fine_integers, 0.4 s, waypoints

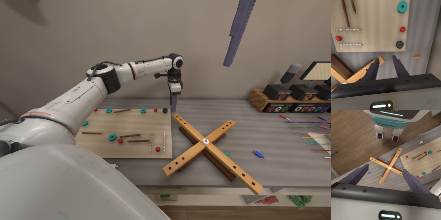R 372 7 474, 0 0 -100, 0 100 0, 128. L 587 316 118, 0 0 -100, 73 68 0, 50. Base. Head 36 40. Camera 139 49 529, 62 44 -64, 58 -81 0
37194,733,47432,-14,31409,4,12800,58652,31562,11794,-12590,-28755,46,4976,0,0,0,6199,7002

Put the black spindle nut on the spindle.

37232,743,47393,-3,31416,4,12800,61348,38998,7454,-7245,-30523,-75,4976,5,0,4,6202,7002
